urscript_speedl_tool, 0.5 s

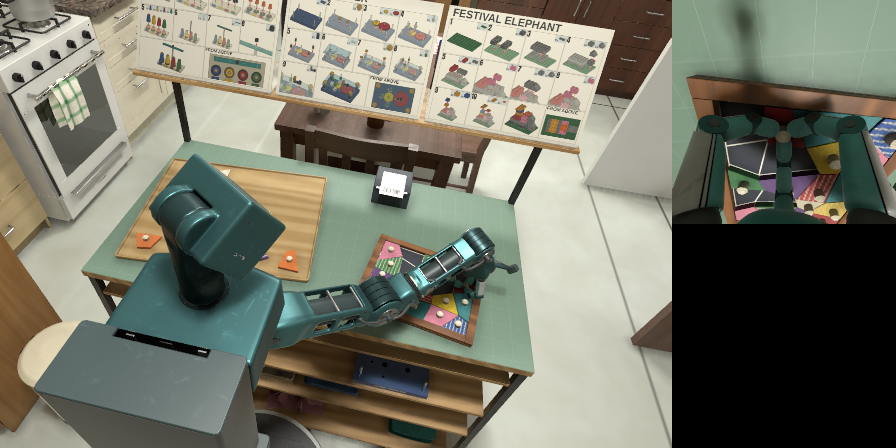R 429 950 711, 0 100 -1, -71 0 -71, 13, tips 0 -15 136, 12 7 136, -13 8 136. Base. Camera 965, 5 71 70, 100 -8 0

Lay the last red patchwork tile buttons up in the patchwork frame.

speedl(in_tool([0.000, 0.000, 0.000, 0.00, 0.00, 0.00]), a=5)
rq_move(216)
set_thumb([0.000, -0.011, -0.001])
set_index([0.006, 0.005, 0.001])
set_middle([-0.008, 0.006, 0.000])
set_base([0.000, 0.000, 0.000])
